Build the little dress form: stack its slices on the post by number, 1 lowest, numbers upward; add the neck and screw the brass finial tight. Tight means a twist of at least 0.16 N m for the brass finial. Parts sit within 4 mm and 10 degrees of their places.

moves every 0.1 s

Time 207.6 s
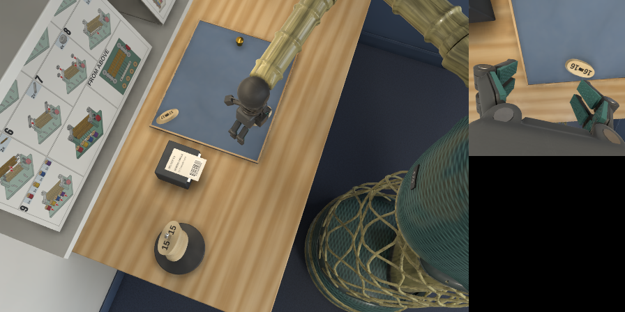C571 R515817385500600500567500574103e589733475

R521525536500505500500
R520523533500505500500
R515517524500504500500
R510512517501503500500e518507508
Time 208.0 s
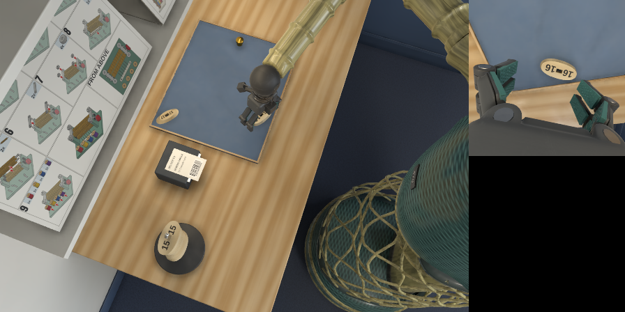C571 R523826398500600499573500569103e603735482

R506508510e511505505
R504505507500501500500
R502502504
R502502503
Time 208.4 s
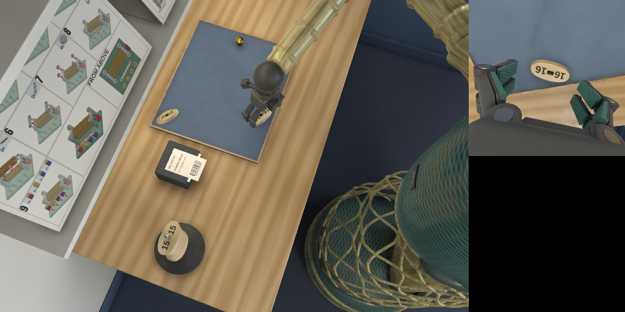C571 R525829402500600500574500567103e606736484

R502501502
R501501501
hold
hold
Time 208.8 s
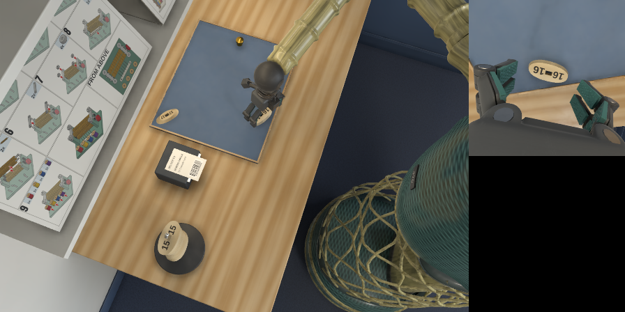C571 R526830403500600500574500567103e607736484

hold
R500507502
R500515504500499500500
R500519503
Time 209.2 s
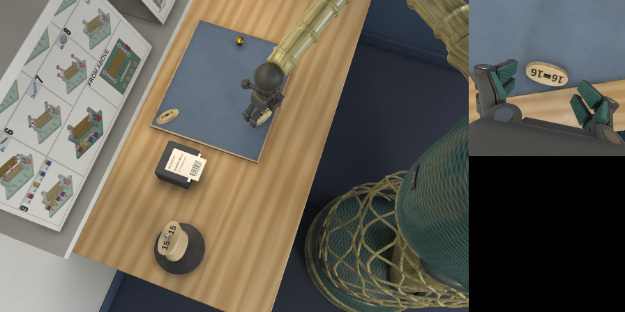C571 R526834404500600500573500568103e607737484

R499518501
R500513500
R500508500
R500504500
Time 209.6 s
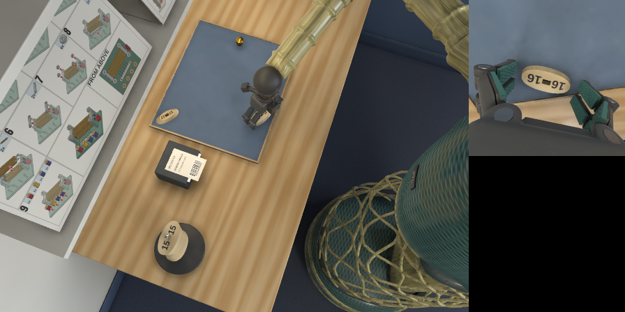C571 R525839404500600500573500568103e606740483

R500503499
hold
hold
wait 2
R500500500500500500474
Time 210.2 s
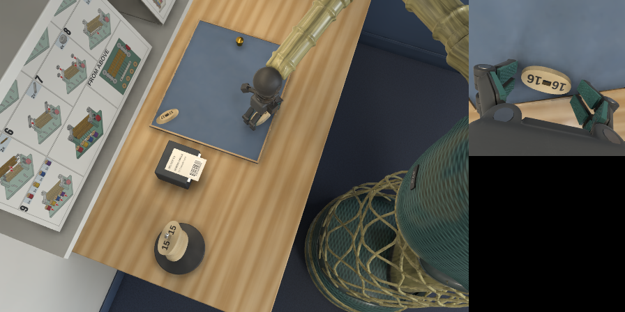C571 R525840404500600500573500568103e606740483

hold
hold
hold
R500498499
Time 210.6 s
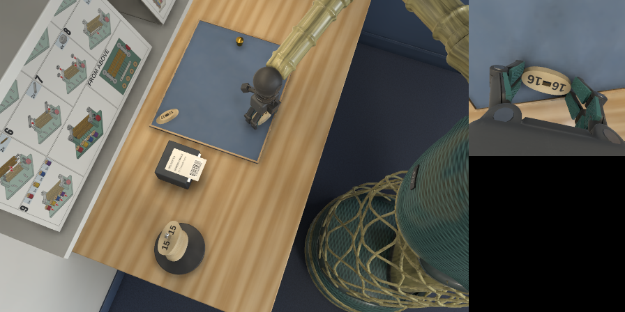C571 R525839404500600500573500568086e606740483

R500488499
R499477497e502493502
R495466490501499500500e496490500
R492461481501497500500
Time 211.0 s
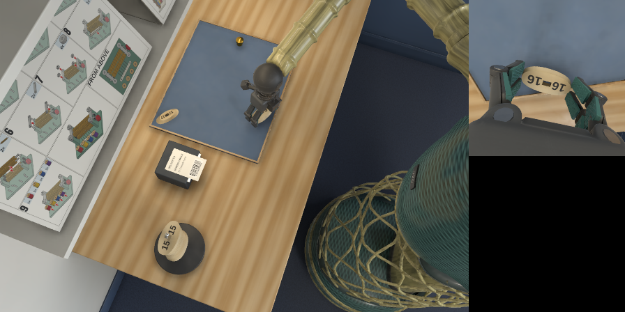C571 R525831402499600500573501569086e606737484

R486463470500496499500
R482469462500495499500
R480472458500494500500e463494481
R480473458500494500500
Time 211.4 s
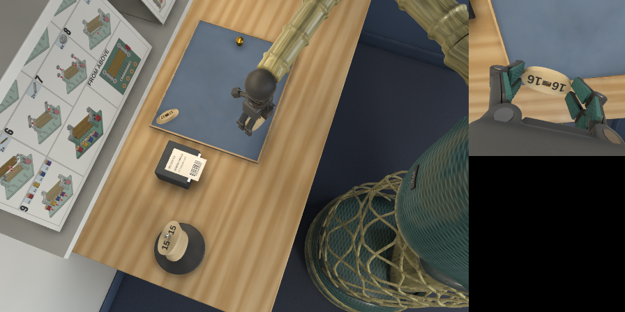C571 R517816388500600500567500574086e593732478

R480474458500495500500
R480473458500495500500
R480473458499494500500e465491475
R480473458499494500500e467491475
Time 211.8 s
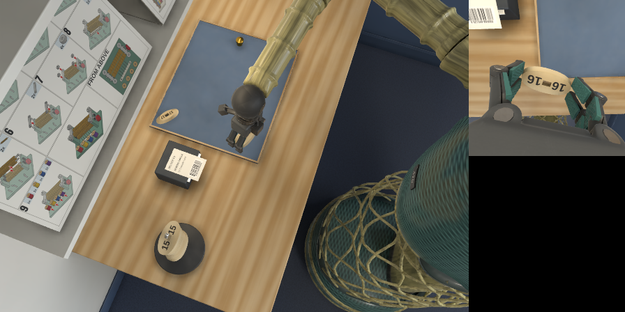C571 R509805370500600500561500579086e577728467

R480473458500494500500e466490472
R481473458500494500500e466488469
R480473457500495500500e468487469
R480473458500495501500e469487467
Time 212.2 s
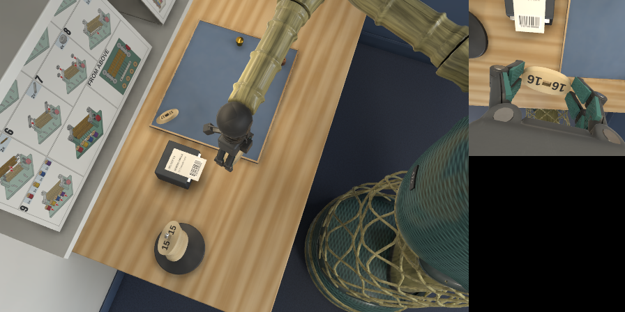C571 R500793352501600500554500584086e562723454

R480473458500494501500e471488467
R481473458499494500500
R481473458499494500500
R480474458500494501500
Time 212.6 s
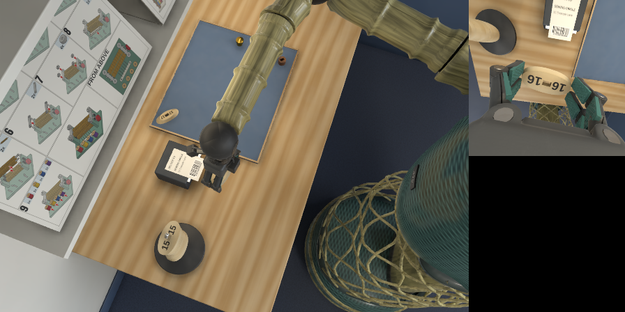C571 R492782334501600499546500589086e550717439

R480473458500495501500e476489461
R481473458500495500500
R481474459500494500500
R480475458500494501500
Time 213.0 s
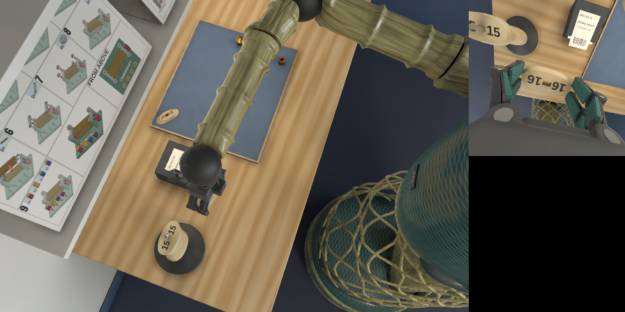C571 R483770316501600500539500592086e540711421

R480481457499496501500e482492457
R480488457499497501500e484498458
R481496460
R482500464
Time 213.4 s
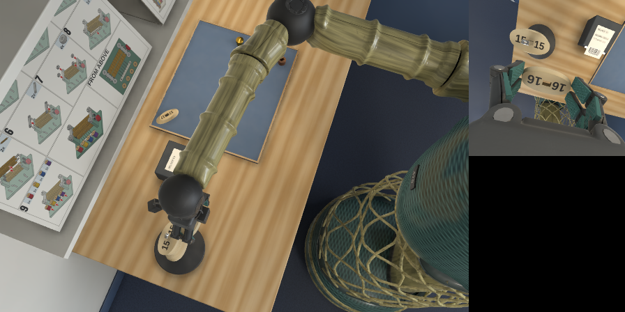C571 R474765297501600499534500594086e533709403

R487502472500500501500
R491502481
R494502490
R497501494
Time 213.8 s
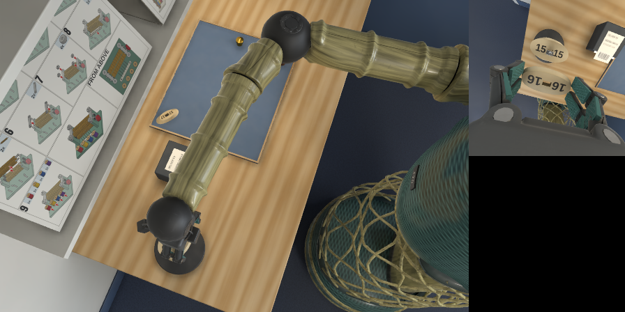C571 R470765288500600500534500594086e530709393

R498500497
R499500498
R500500499
hold
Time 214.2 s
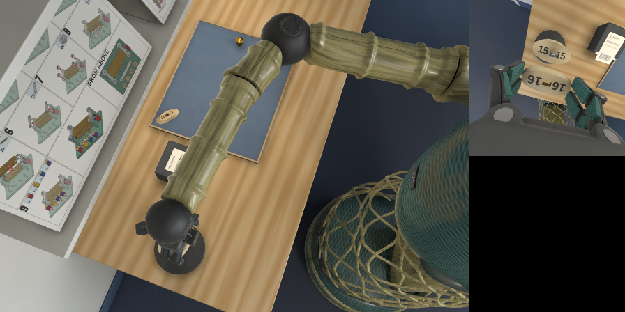C571 R469766287500600499534501594086e530709391

hold
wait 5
R490500503
R480500506
R476501508500499500500
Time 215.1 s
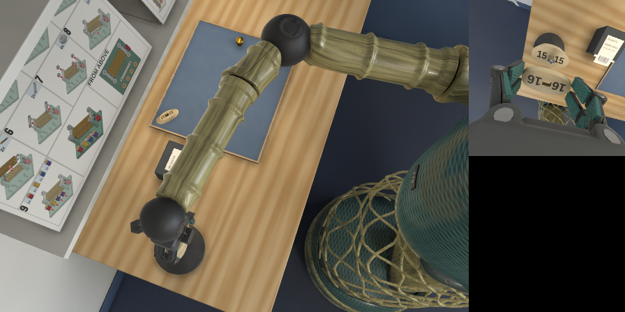C571 R465766289500600499534501594086e530709390

R477503507
R486506505
R495509502
R500510500e499509500
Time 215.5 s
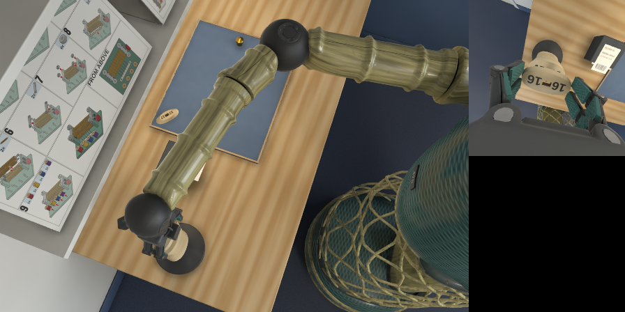C571 R458768291500600499534501594085e529710388

R500510500
R500509500
R500509500
R501514500
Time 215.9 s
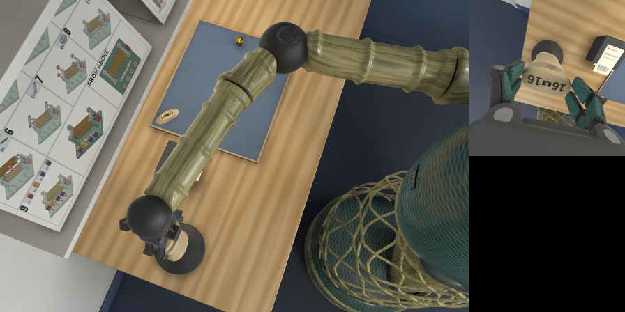C571 R458772291500600499534501594085e529713389

R500520500
R500520500
R500515500
R500508500
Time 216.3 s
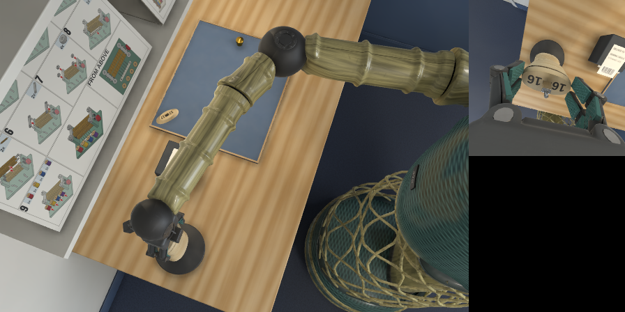C571 R458780291500600499533501594085e529717389

R500504500
hold
hold
hold
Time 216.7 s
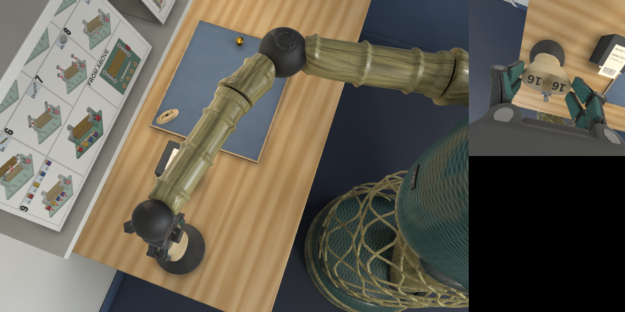C571 R458781291500600499534501594085e529718389

R500499500500500500512
hold
hold
hold
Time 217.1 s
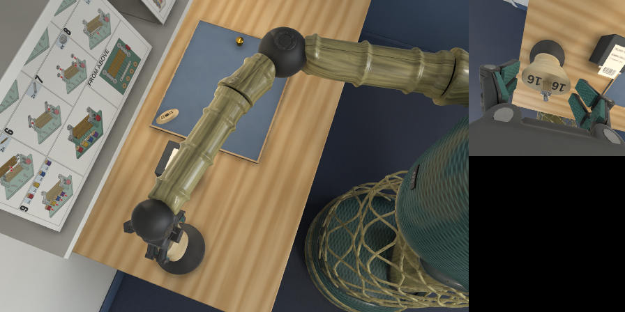C571 R458781291500600499534501594098e529718389

R501496499
R501487499
R500476500
R500467500
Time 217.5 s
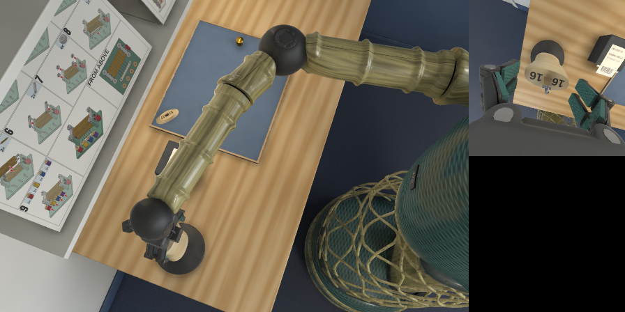C571 R458776291500600499534501594098e529715389

R501467500
R500472500
R500483500
hold
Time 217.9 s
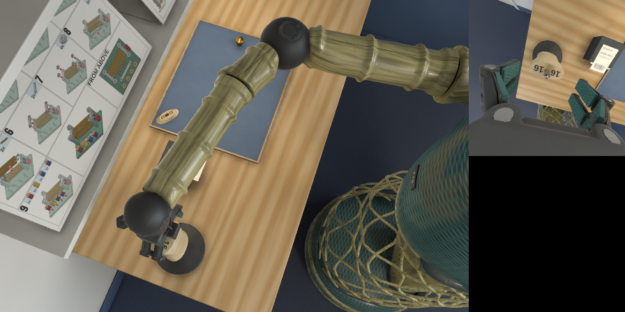C571 R458764291500600499534501594098e529708388

hold
hold
hold
R505499511500500500460
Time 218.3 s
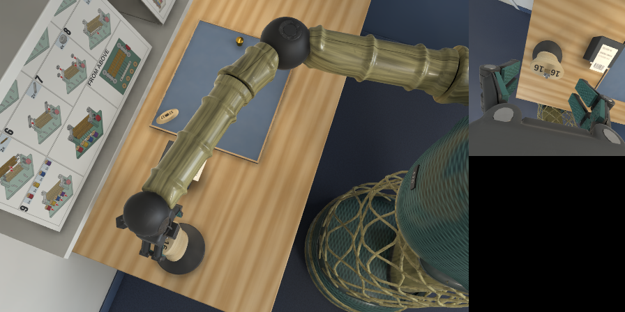C571 R459764291500600499533501594098e529708388

R509500523500500500460e505502525
R513500537500500500460e508505537
R516502545500499499460
R515507548500497499500
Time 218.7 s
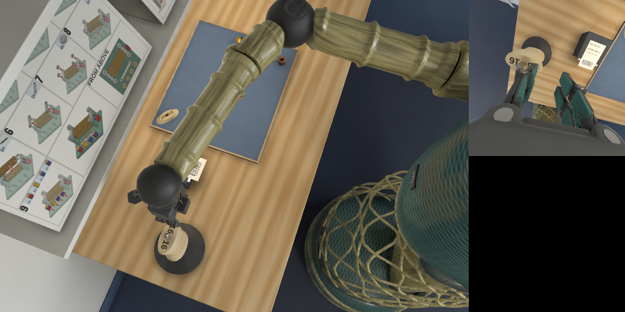C571 R464765307500600499532501595038e533709403

R513515548501494499500
R507523546502490499500
R501529544502487499500
R496530544501487499500
